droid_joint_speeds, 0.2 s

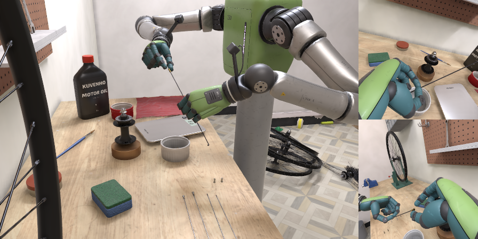R joints 83 30 -91 119 19 -26 117, 441 153 255, -14 83 -54, 86 37 36, 3, tips 15 34 125, 15 61 126, 7 43 74, -10 40 66, -22 39 59. L joints -21 55 25 128 83 -52 41, 426 285 159, 11 -76 -64, -99 -13 -1, 0, tips 18 -39 106, 19 -51 108, 7 -44 68, -10 -42 60, -22 -40 54. Camera 743 1043 469, -33 -86 -38, -93 36 0

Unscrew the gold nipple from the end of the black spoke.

[0.44, -0.33, 0.14, 0.13, 1.55, -1.59, 1.07, 0.97, 0.000, 0.000, 0.000, 0.000, 0.000, 0.000, 0.000, 0.000, 0.000, 0.000, 0.000, 0.000, 0.000, 0.000, 0.000, 0.00, 0.00, 0.00, 0.00, 0.00, 0.00, 0.00, 1.00, 0.000, 0.000, 0.000, 0.000, 0.000, 0.000, 0.000, 0.000, 0.000, 0.000, 0.000, 0.000, 0.000, 0.000, 0.000]
